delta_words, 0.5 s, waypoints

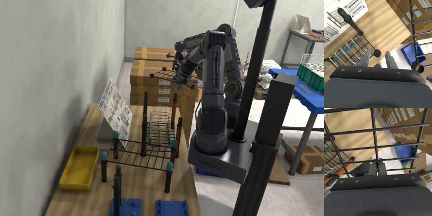R 158 656 1730, 0 100 0, 47 0 88, 6. L 137 636 1508, -30 91 28, 68 0 73, 44. Base. Camera 910, 4 45 89, 100 -8 0

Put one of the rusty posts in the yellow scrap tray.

R up 2 close 6 L right 3 down 50 tipaway 0
